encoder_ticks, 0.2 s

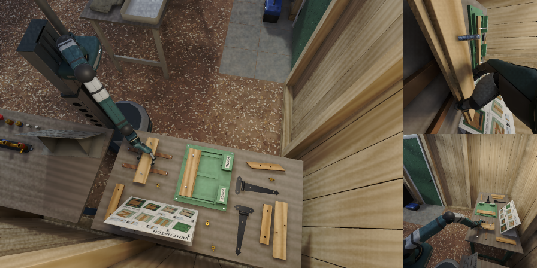R joints 50 70 79 -25 -57, 512 -568 896, -7 -69 -72, 99 -14 4, 73, tips 16 4 124, 21 91 125, 4 92 125. Torso joints 769. Base. Camera 891 -906 2198, -3 38 -92, 100 5 -1
2616,2840,2946,1762,1405,73,16,4,124,21,91,125,4,92,125,769,0,0,2048

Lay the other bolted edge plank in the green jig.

2605,2815,2918,1817,1405,58,17,47,116,20,62,122,4,78,124,769,0,0,2048
